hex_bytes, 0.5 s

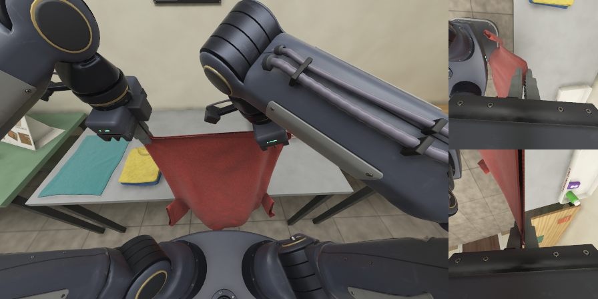R 121 249 243, 47 85 25, -7 -25 96, 3. L -181 248 244, 0 98 20, 0 -20 98, 3. Base. Head 0 50. Camera 709, 0 77 64, 100 0 0

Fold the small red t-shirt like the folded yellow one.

7FE7F77FB800800800F2B8007F67FB800800800F22800800800800800
